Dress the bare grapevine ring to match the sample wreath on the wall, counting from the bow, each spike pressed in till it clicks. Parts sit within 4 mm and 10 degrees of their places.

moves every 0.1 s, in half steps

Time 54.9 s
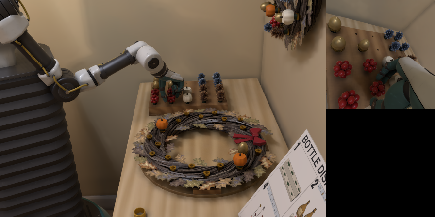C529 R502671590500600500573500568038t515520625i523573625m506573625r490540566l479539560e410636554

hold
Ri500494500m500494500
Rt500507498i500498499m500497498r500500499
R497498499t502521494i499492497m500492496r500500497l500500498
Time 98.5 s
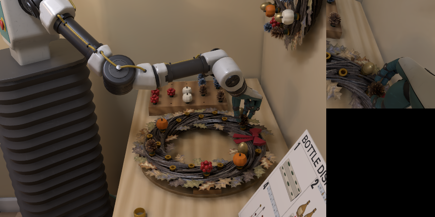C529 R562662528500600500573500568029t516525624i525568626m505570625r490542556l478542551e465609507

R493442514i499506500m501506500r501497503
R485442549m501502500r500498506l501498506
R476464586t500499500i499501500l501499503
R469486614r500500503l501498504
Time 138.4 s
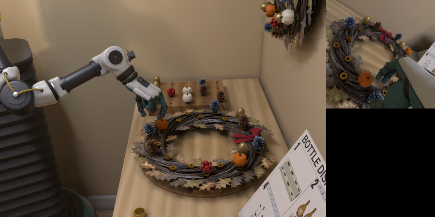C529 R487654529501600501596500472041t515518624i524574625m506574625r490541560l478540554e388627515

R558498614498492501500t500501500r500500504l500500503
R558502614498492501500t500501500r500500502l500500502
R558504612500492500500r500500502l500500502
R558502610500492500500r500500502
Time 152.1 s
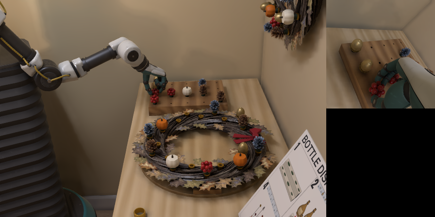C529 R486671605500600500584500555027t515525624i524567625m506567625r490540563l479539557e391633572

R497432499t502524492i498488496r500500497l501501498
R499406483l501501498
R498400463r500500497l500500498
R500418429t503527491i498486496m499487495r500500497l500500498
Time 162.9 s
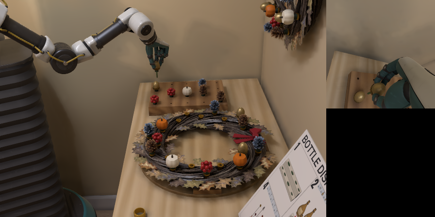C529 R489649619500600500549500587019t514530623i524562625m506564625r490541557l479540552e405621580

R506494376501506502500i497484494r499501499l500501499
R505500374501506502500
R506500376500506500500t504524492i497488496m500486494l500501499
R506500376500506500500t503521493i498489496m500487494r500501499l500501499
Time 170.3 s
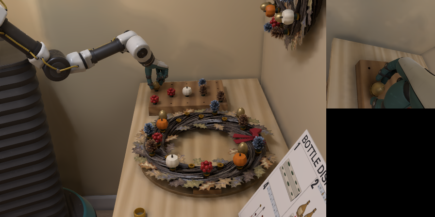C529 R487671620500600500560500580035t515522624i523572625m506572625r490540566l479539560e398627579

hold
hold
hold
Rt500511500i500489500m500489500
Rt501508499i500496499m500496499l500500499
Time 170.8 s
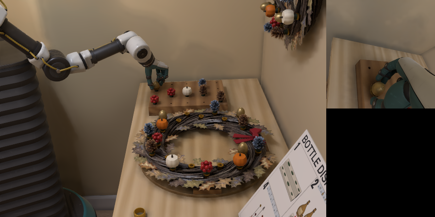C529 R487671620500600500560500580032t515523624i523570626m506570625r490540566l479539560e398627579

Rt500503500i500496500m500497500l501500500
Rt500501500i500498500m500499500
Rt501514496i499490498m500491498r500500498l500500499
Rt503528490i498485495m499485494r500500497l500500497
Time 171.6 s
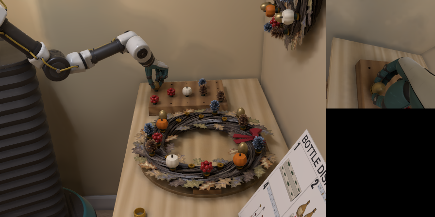C529 R486671620500600500560500580019t515530624i524564625m506564625r490540562l479540555e398627579

R498406501500502500500t502525491i498487496r500500497l500500498
R500384496500504500500m500487495l500500498
R500382476500508500500t503527489i497486495m500486494r500501497l500500498
R503400444500512500500t503530488i497485495m499484493l500501498
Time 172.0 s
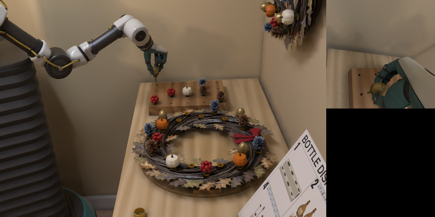C529 R487652619500600500562500578019t515530624i524563625m506564625r490540559l479540553e400625580

R504428410500512500500t504532486i497484494m499483492
R507456387500512500500r500501498
R507480378499512503500l500501499
R508492375499512503500i497483494r499501499
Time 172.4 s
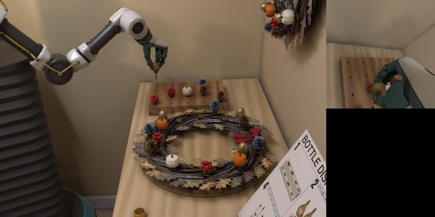C529 R488642599500600500569500573018t515531624i524563625m505564625r490542556l479541551e403627566

R508496375500512500500
R507498373500512500500
R507496373500514500500
R507496373500514500500
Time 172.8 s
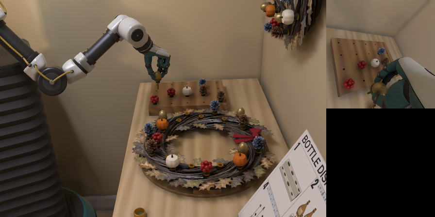C529 R491642575500600500574500567018t515531624i524563625m505564625r490542556l478542551e404627542

R506496376500512500500
R507498373500512500500
R507496373500512500500
R508496375500512500500
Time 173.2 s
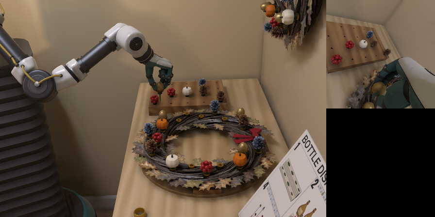C529 R493642551500600500579500561018t515531624i524563625m505564625r490542556l478542551e402620519

R508496375500512500500
R507496373500512500500
R507496373500514500500
R507496373499514498500
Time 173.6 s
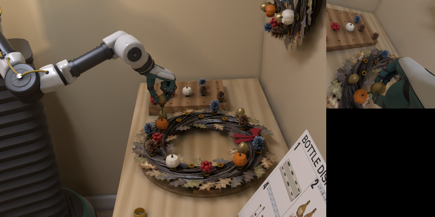C529 R495642528499600500584500554018t515531624i524563625m505564625r490542556l478542551e398608501

R509498372499514498500
R508498375499512498500
R507508378500512500500
R506524385500512500500
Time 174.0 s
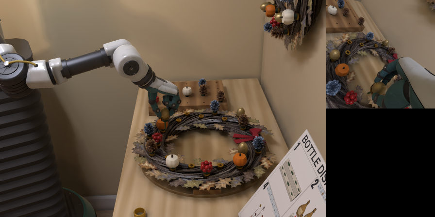C529 R497643504500600500588500547018t515531624i524563625m505564625r490542556l478542551e396598492

R504542410498512501500
R504552443497512499500
R500546476498510501500
R497526495
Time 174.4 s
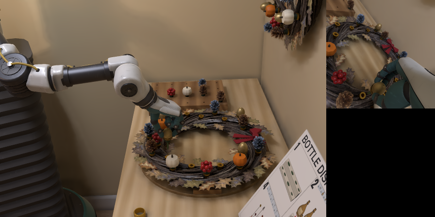C529 R498652490500600500592500540018t515531624i524563625m505564625r490542556l478542551e398600494

hold
R496496502499500498500
R496496502
hold
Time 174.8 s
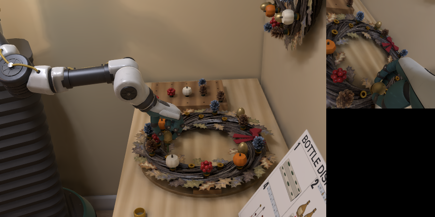C529 R498653490500600500592500539018t515531624i524563625m505564625r490542556l478542551e398600494

R497498503
R498510505
R499524507
R498536505
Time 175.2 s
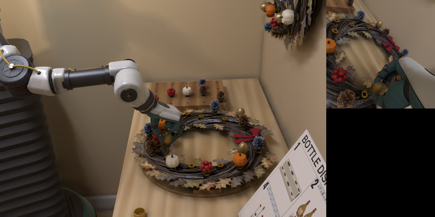C529 R498655491500600500592500540018t515531624i524563625m505564625r490542556l478542551e399601496

R499538503
R499538503
R498536501
R496536502
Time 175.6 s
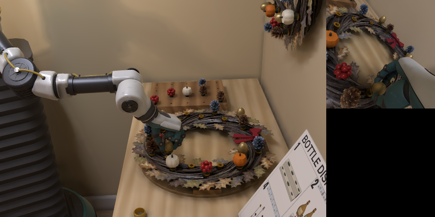C529 R499663491500600500592500539018t515531624i524563625m505564625r490542556l478542551e400605499

R498532501
R499526503
R499528503
R499528503
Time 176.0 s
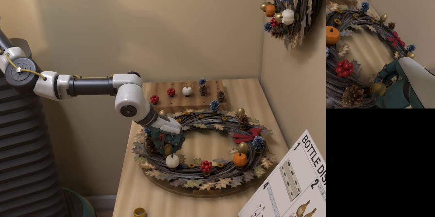C529 R498665490501600500592499539018t516530624i524563625m505563624r490542556l478542551e402606502

R499526503
R497516503
R497504503
R499496503
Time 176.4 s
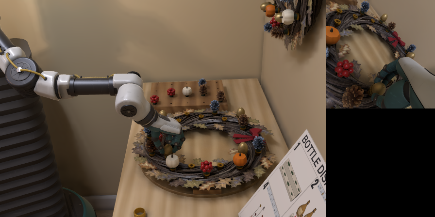C529 R498665490500600500592500540018t516529624i524562625m505563624r490542556l478542551e402606501

R499492503
hold
R499492503
hold
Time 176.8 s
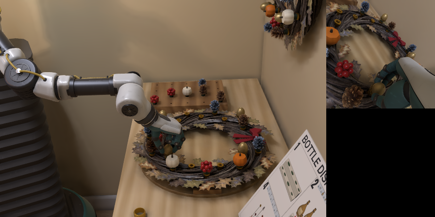C529 R498665490500600500592500539018t516529624i524562625m505563625r490542556l478542551e401606500

R499492503
hold
R499494503t501517495i499492498m500492497
R499496503t500499500i500499500m500499500
Rt500498500i500502500m500502500
Rt500496500i500504500m500505500
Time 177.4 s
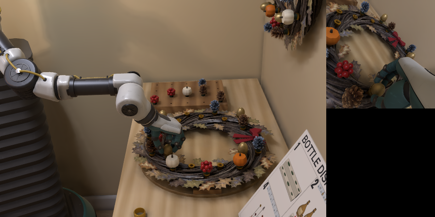C529 R499665491500600500592500539023t516526624i524564625m505563625r490542556l478542551e400606500

R497480503t500495500i500508500m500508500r500499502l500499501
R496448506t499495500r501497503l501497503
R494430529500498500500t499497500i499505500m501504500r500499506l501498505
R488436569500496500500t499499500
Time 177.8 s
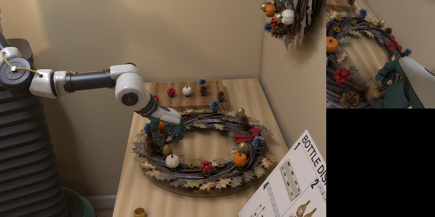C529 R498657493500600500592500540035t515521624i524571625m506571625r490540561l479539555e398603497

R483462607500494500500r500500504
R481482626500494500500t500501500r500500502l500501503
R482496627501494502500r500500502
R483502629501494502500r500500502l500500502
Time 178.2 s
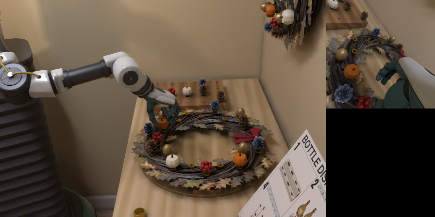C529 R495654516500600500590500543034t515522624i523572625m506571625r490540564l479540558e394607497

R485502628500494500500r500500502l500500501
R485502628500494500500r500500502
R484500627502494499500l500500501
R482500627502494499500
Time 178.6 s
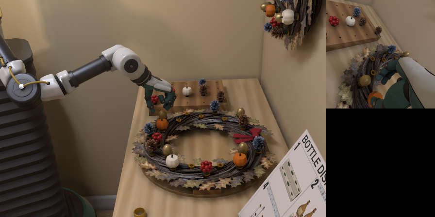C529 R492655540500600500588500547034t515522624i523572625m506571625r490540566l478540559e394619509

R482502627500494500500
R482502627500494500500
R484502627500494500500l501499500
R484502627500494500500
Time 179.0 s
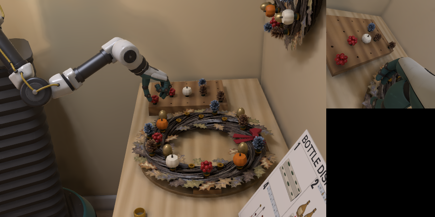C529 R489656563500600500587500550034t515522624i523572625m506571625r490540566l479539559e395630530

R484502627500494500500
R483504625500494500500
R485508611500494500500
R488514587500494500500
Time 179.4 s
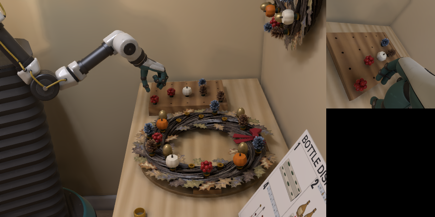C529 R486657585500600500585500553034t515522624i523572625m506571625r490540566l479539559e394634553

R489514558
R493508528
hold
hold
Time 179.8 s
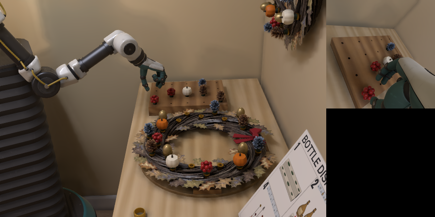C529 R485659590500600500584500554034t515522624i523572625m506571625r490540566l479539559e392635560

hold
hold
hold
R498518501t500498500i500502500m500502500
R498536501
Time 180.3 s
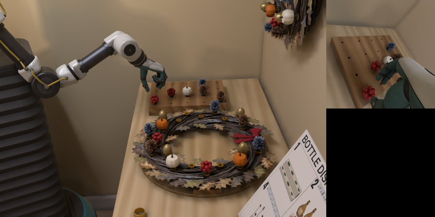C529 R485661590500600500584500554036t515521624i523572625m506572625r490540566l479539559e392635560

R498550501
R498544501
R498536501
R496526502
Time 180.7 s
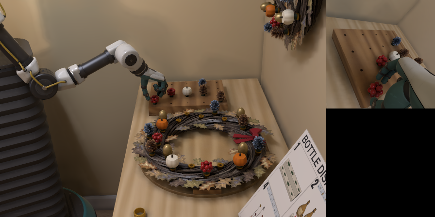C529 R486670590500600500584500554038t515520624i523573625m506573625r490540566l479539559e390636559

R496514502
hold
hold
hold
Rt500506500i500494500m500495500
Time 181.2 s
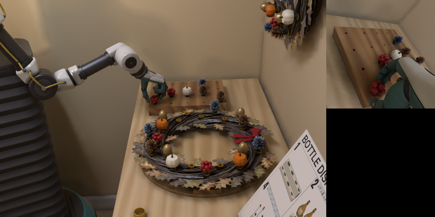C529 R485672590500600500584500554038t515520624i523573625m506573625r490540566l479539559e390636559

Rt500503500i500499500m500499500
Rt501514498i500493499m500494499r500500498l500501499
Rt500499500i500495500m500496500r500501500l500500501
Ri500498500m500501500r500500501
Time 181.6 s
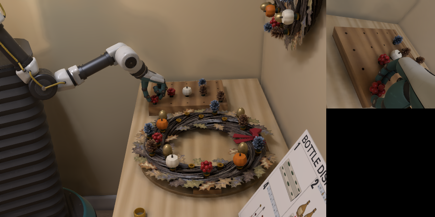C529 R485671590500600500584500554030t515524624i524569626m506569625r490540565l479539559e390636559

Rt500511498i499494499m500495499r500500499l500500499
R498496501t502527492i499490497m500491497r500500497l500500497
Rt503531489i499488496m499488495l501500497
R498490501t503528490i498487496m499487495r500500497l501501497
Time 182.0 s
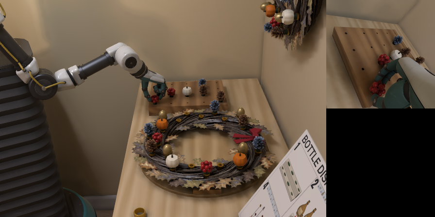C529 R485671590500600500584500554026t515528623i524569625m506569625r490540563l479539557e390636559

R498466501t503529489i498484495m499484494r500500497
R500436500500498500500l500500498
R503408492500496500500t503529489i498483495r500500497l500500498
R508398479500494500500t503530489m500484494l500500498
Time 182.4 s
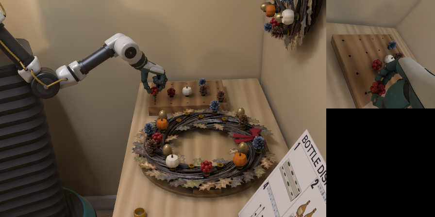C529 R486660589500600500583500556026t516528624i525568625m505569625r490540560l479540554e392635559

R522410452500494500500t503532488i497483495m500483494r500501497l500501498
R536436426500492500500t503532487l500501498
R547466406498490501500r500501498l500501498
R549486396500490500500
